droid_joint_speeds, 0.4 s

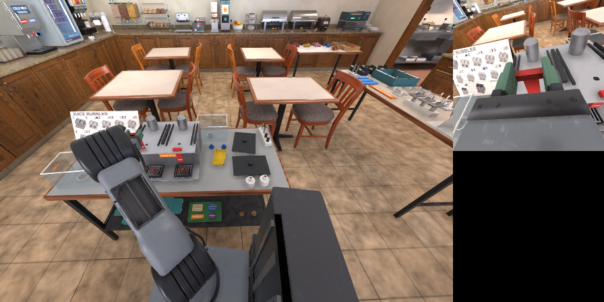R joints 39 38 100 -130 61 -30, 455 -484 1057, 15 -99 0, -99 -15 -1, 45. Torso joints 495. Base. Head -83 43. Camera -50 84 1529, 9 -73 -68, -99 -12 0

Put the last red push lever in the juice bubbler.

[0.00, 0.19, -0.02, -0.07, 0.11, 0.15, 0.62, 0.000, 0.000, 0.000, 0.000, 0.00, 0.00]
